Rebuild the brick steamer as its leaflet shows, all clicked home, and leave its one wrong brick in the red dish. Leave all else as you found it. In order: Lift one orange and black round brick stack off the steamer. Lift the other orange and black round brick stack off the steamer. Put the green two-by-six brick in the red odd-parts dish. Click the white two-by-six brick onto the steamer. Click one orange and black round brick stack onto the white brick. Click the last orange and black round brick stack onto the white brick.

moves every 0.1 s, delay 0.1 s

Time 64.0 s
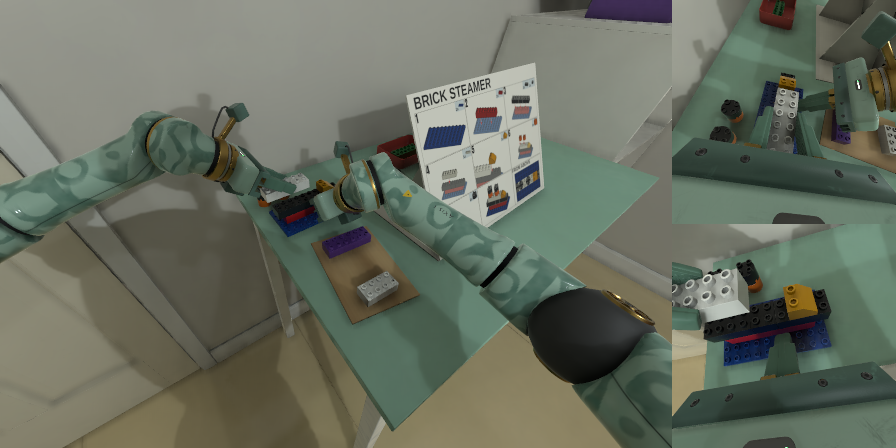C542 R493596370458570558581500558000e562565282 L477579366564562545557500418031e387558296

hold
R501509500499501499500
hold
hold
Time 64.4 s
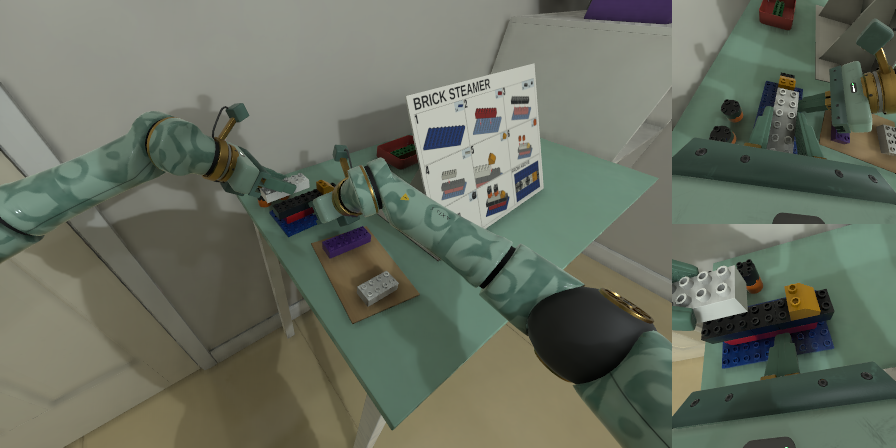C542 R492597370458569559581499558000e562564283 L477579366564562545557500418031e387559296

L507501505499500500500
L514502510
L515503512
L512504510
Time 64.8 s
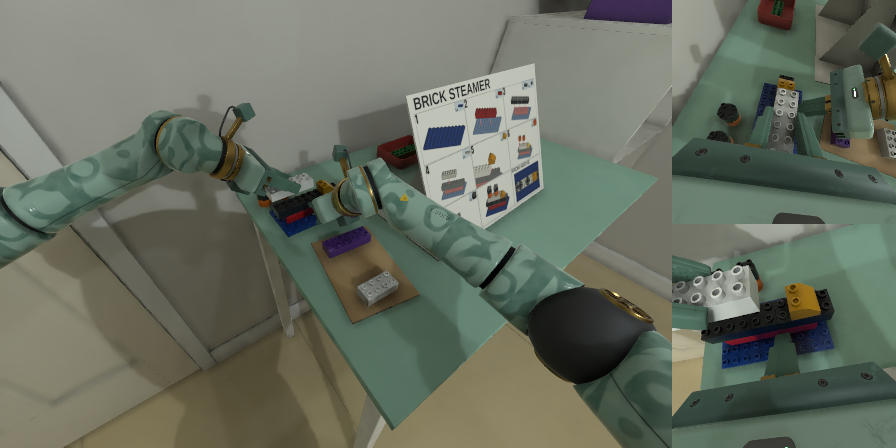C542 R492597370459569559581499558000e562564283 L480580368564563544557499418031e390560299

L507508506
L502512503
L500512503
L501511503
